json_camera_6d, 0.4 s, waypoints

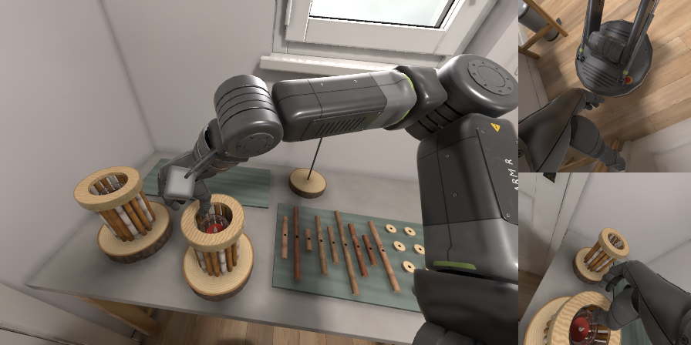R -133 65 349, -9 76 64, -93 -29 23, 39, tips 14 20 124, 24 73 125, 6 73 125, -10 40 65, -22 39 59. L -341 506 349, -54 66 52, -84 -42 -33, 96, tips 15 12 123, 21 -106 124, 4 -106 125, -13 -107 122, -28 -104 102. Base. Head -24 32. Camera 1272, 7 -76 -65
{"right": {"position": [-0.133, 0.065, 0.349], "rotation": [-0.360, 0.575, -0.735, -0.929, -0.293, 0.226], "gripper": 0.039, "thumb": [0.014, 0.020, 0.124], "index": [0.024, 0.073, 0.125], "middle": [0.006, 0.073, 0.125], "ring": [-0.010, 0.040, 0.065], "little": [-0.022, 0.039, 0.059]}, "left": {"position": [-0.341, 0.506, 0.349], "rotation": [0.001, 0.617, -0.787, -0.843, -0.423, -0.333], "gripper": 0.096, "thumb": [0.015, 0.012, 0.123], "index": [0.021, -0.106, 0.124], "middle": [0.004, -0.106, 0.125], "ring": [-0.013, -0.107, 0.122], "little": [-0.028, -0.104, 0.102]}, "base": [0.000, 0.000, 0.000], "head": [-0.423, 0.558]}

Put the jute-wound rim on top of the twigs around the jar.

{"right": {"position": [-0.111, 0.034, 0.324], "rotation": [-0.360, 0.576, -0.734, -0.929, -0.293, 0.226], "gripper": 0.039, "thumb": [0.015, 0.019, 0.124], "index": [0.024, 0.073, 0.125], "middle": [0.006, 0.073, 0.125], "ring": [-0.010, 0.040, 0.065], "little": [-0.021, 0.039, 0.059]}, "left": {"position": [-0.341, 0.506, 0.349], "rotation": [0.001, 0.617, -0.787, -0.842, -0.423, -0.334], "gripper": 0.096, "thumb": [0.015, 0.012, 0.123], "index": [0.021, -0.106, 0.124], "middle": [0.004, -0.106, 0.125], "ring": [-0.013, -0.107, 0.122], "little": [-0.028, -0.104, 0.102]}, "base": [0.000, 0.000, 0.000], "head": [-0.423, 0.558]}
